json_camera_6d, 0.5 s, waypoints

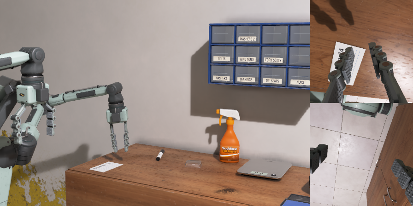R -349 106 1316, 0 99 15, 51 -13 85, 116. L -141 182 1869, 9 98 17, 99 -8 -8, 31. Camera 533, 0 -99 -15
{"right": {"position": [-0.349, 0.106, 1.316], "rotation": [-0.862, -0.075, 0.501, 0.507, -0.131, 0.852], "gripper": 0.116}, "left": {"position": [-0.141, 0.182, 1.869], "rotation": [0.061, -0.179, 0.982, 0.994, -0.078, -0.076], "gripper": 0.031}}

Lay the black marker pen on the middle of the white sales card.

{"right": {"position": [-0.349, 0.107, 1.316], "rotation": [-0.862, -0.076, 0.501, 0.507, -0.131, 0.852], "gripper": 0.116}, "left": {"position": [0.015, 0.187, 1.961], "rotation": [0.151, -0.219, 0.964, 0.988, 0.013, -0.152], "gripper": 0.055}}
